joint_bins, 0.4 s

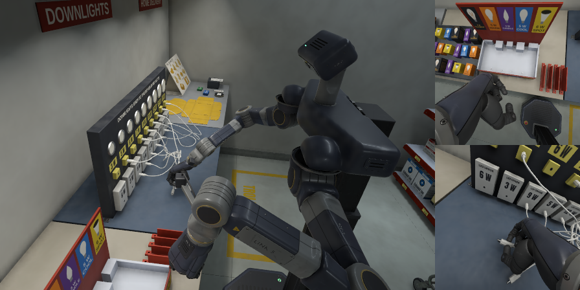R joints 53 63 -108 96 30 -52 80, 519 -150 45, 1 25 -97, 98 -17 -4, 0, tips 18 36 106, 19 57 107, 7 44 64, -10 41 58, -21 40 52. L joints 91 86 -66 102 95 -102 54, 355 384 300, -27 -51 -82, -69 -49 53, 11, tips 18 -29 106, 18 -66 107, 6 -44 74, -10 -40 66, -21 -39 60. Torso joints 643. Base. Camera 312 802 850, 4 -86 -50, -99 -9 8

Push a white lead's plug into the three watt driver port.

106 110 154 113 112 91 173 0 128 128 128 128 128 128 128 129 127 128 128 128 128 128 128 128 128 128 128 128 128 128 30 128 128 128 128 128 128 128 128 128 128 128 128 128 128 128 128 128 128 128
